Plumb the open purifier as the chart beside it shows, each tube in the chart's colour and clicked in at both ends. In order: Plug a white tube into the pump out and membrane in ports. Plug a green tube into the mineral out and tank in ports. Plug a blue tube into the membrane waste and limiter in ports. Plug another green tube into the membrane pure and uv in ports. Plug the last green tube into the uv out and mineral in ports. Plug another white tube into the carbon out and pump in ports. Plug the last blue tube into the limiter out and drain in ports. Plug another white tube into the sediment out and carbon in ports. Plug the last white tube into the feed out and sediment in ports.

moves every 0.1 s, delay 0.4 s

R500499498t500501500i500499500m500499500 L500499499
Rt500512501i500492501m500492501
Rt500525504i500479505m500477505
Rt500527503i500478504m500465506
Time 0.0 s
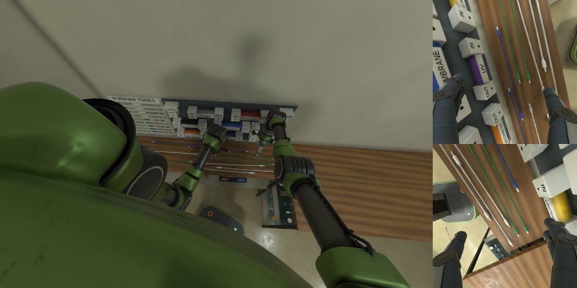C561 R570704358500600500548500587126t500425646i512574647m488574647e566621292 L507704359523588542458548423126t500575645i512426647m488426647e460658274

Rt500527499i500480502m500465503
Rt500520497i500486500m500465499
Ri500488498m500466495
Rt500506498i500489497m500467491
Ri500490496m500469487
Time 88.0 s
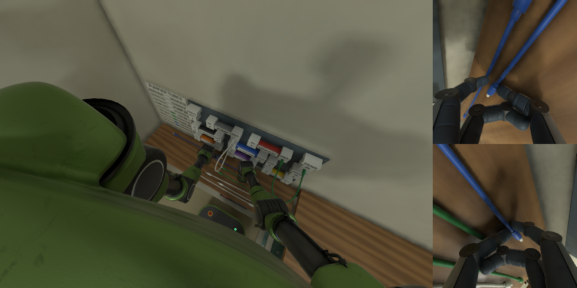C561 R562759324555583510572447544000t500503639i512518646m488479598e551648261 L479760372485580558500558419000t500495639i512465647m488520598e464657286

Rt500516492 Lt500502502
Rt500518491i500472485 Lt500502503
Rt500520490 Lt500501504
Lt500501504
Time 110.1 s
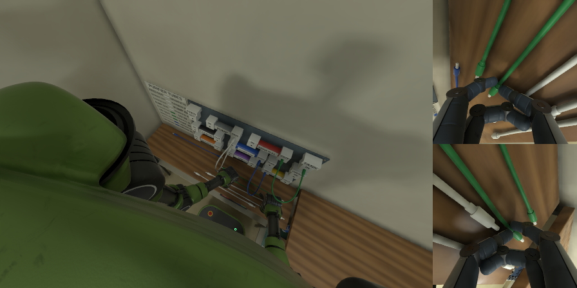C560 R593759280557581515571442540000t500504638i512517646m488479598e552658210 L511759330482583553497554416000t500498639i512482646m488521598e461658274

Lt500484490
Lt500483490
Lt500482489
hold
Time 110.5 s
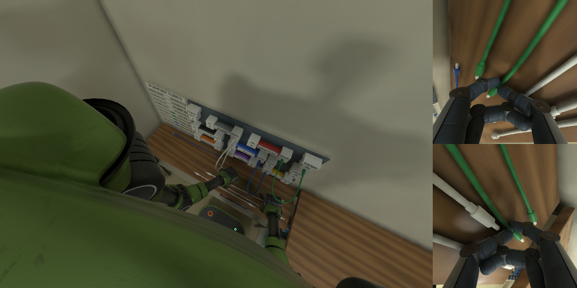C560 R593759280557581515571442540000t500504638i512517646m488479598e552658210 L511759330482583553497554416000t500496638i512483646m488521598e461658274

hold
hold
hold
hold
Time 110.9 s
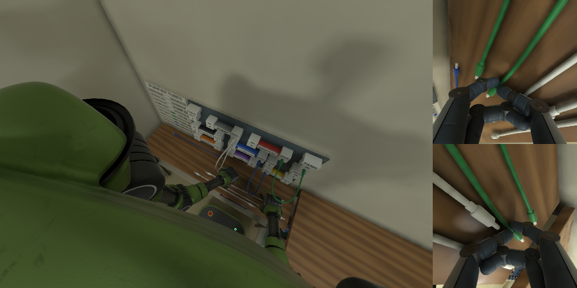C560 R593759280557581515571442540000t500504638i512517646m488479598e552658210 L511759330482583553497554416000t500495639i512482646m488520598e461658274

hold
hold
hold
hold
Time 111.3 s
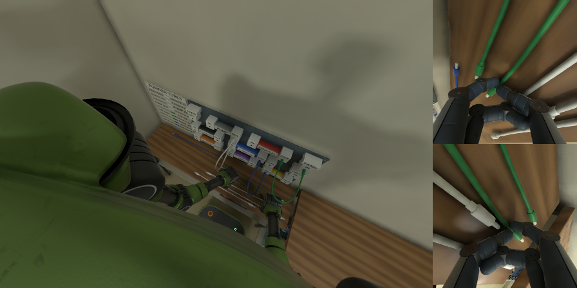C560 R593759280557581515571442540000t500504638i512517646m488479598e552658210 L511759330482583553497554416000t500495639i512482646m488520598e461658274

hold
hold
hold
hold
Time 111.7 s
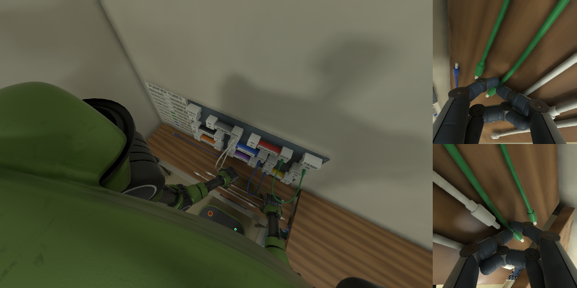C560 R593759280557581515571442540000t500504638i512517646m488479598e552658210 L511759330482583553497554416000t500495639i512482646m488520598e461658274

hold
hold
hold
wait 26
R499495499 L499493499
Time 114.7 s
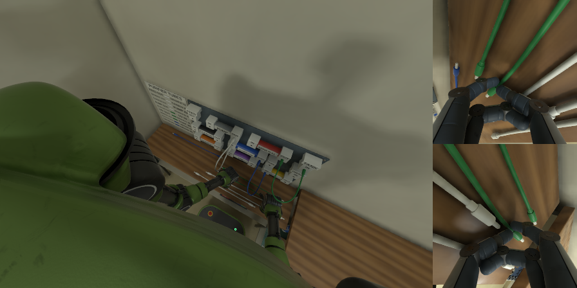C560 R593759280557581515571442540000t500504638i512517646m488479598e552658210 L511759330482583553497554416000t500495639i512482646m488520598e461658274

R499486498 L499485498
R497476497 L499474497
R496467495 L498467493
R491465488 L493466486
R488467481500499500500 L490468479
R484473475501497500500 L485476472501502499500
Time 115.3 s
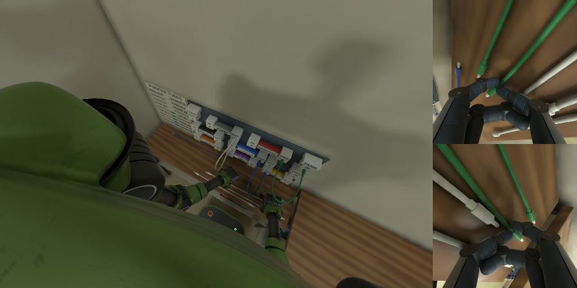C561 R593756280557581515571442540000t500504638i512517646m488479598e551657207 L511756329482583553497554416000t500495639i512482646m488520598e459658272

R483478473502495501500 L483484467501505497500
R484481477504491502500 L483492466502509495500
R485481482506488504500 L484496468502513492500
R487478490508484505500 L487499473502517490500
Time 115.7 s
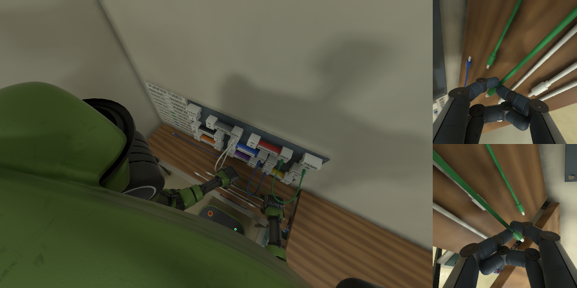C560 R589745274557581517571442541000t500504638i512517646m488479598e549656198 L508745323483583554497554416000t500495639i512482646m488520598e451658267

R489476497509482506500 L489500478502520488500
R490475503510480506500 L492501482502521487500
R490475506510479507500 L494501485502522486500
R489475509511479507500 L497502487501522486500
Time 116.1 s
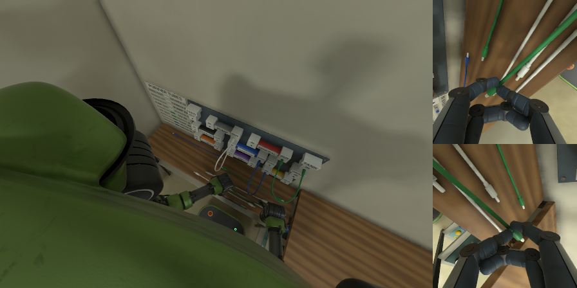C560 R585740270552581526568442545000t500504638i512517646m488479598e546652186 L504744315495582556491556418000t500495639i512482646m488520598e438655261

R488476512511479507500 L500502488501522486500
R486477514512479507500 L503503490501522486500
R485479516512478507500 L506503491502522486500
R483481517512478508500 L509504492502522486500
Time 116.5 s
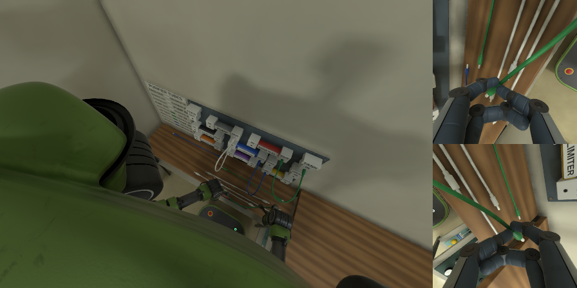C560 R582732271538581545562442553000t500504638i512517646m488479598e539649181 L503744310520580556480559422000t500495639i512482646m488520598e427651255

R481483518513478507500 L511505493502521486500
R480486519514479507500 L513506495502521487500
R479489520514479507500 L515507496502521486500
R479493521515480507500 L518506498502521486500
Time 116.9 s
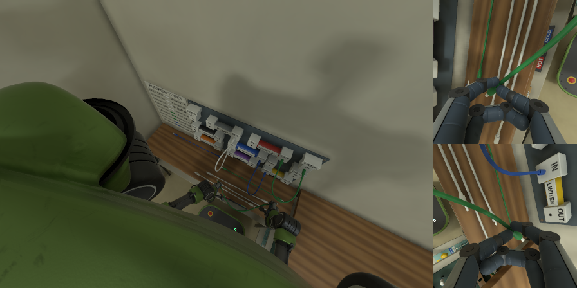C560 R577726277519577561553439559000t500504638i512517646m488479598e533648182 L505745307544575549472564428000t500495639i512482646m488520598e425648248

R480496523515480506500 L520505500502520485500
R484500525515480506500 L522503503502519485500
R489501527515480507500 L524500505502518485500
R495502528514480508500 L527496507501517485500
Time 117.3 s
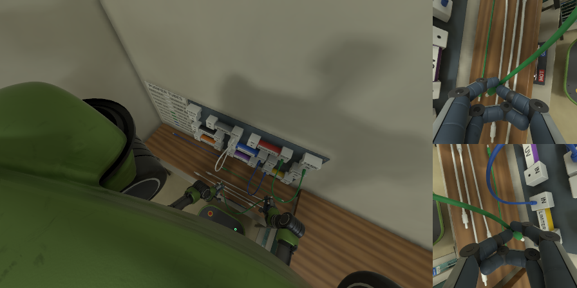C560 R570721283498567574544434561000t500504638i512517646m488479598e532648185 L510747305565566538467570437000t500495639i512482646m488520598e431649243

R501501527514480508500 L530492509500516485500
R507496525514480509500 L533487512500516484500
R511489522514480509500t500503498 L536484515499515484500
R513480518515481508500t500505496 L538480518499516483500
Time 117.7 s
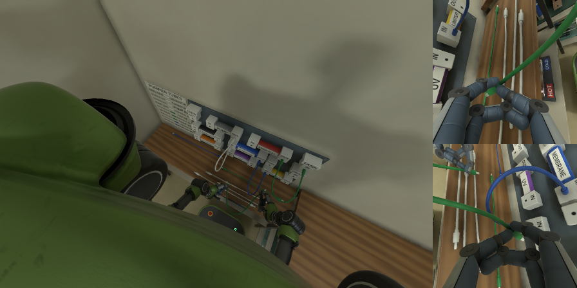C560 R565721291477554581537427558000t500504638i512517646m488479598e534652192 L517747306581554525467576444000t500495639i512482646m488520598e440652244

R512472516515482507500t500508494 L540478520498516482500
R509467515516484506500t500513491 L540477523498516482500
R507465517515486505500t500518489 L539477525497515483500
R506469519513488504500t500521486 L535480526498513486500
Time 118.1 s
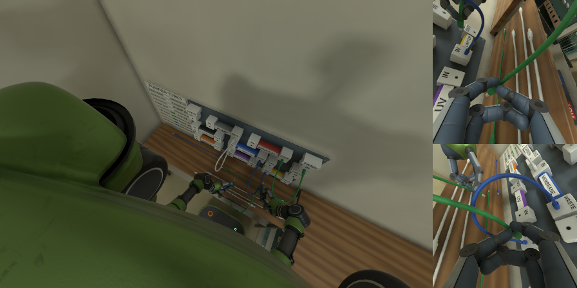C560 R567718299453536581531421553000t500501639i512514646m488479598e541656204 L530742310593537509472582450000t500495639i512482646m488520598e447655252

R507475521510491503500 L530484527498510489500
R508483521507494502500 L524489525499507493500
R509490519 L518493522
R506495513502499501500 L511496514
